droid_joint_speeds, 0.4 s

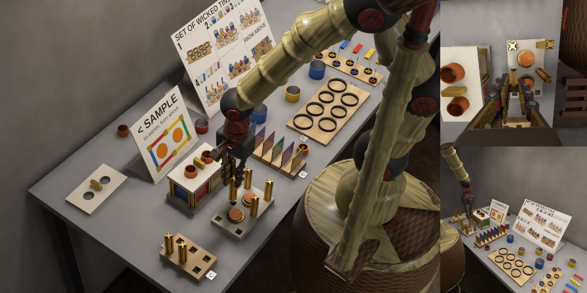R joints -27 -11 39 120 -1 32 112, 346 157 127, -1 -1 -100, -100 -9 1, 15. Torso joints 257. Base. Camera -300 985 1398, 44 -52 -74, -75 -66 2

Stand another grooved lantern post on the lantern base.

[0.01, 0.02, 0.02, 0.00, 0.00, -0.03, -0.01, 0.95, 0.000, 0.000, 0.000, 0.000]
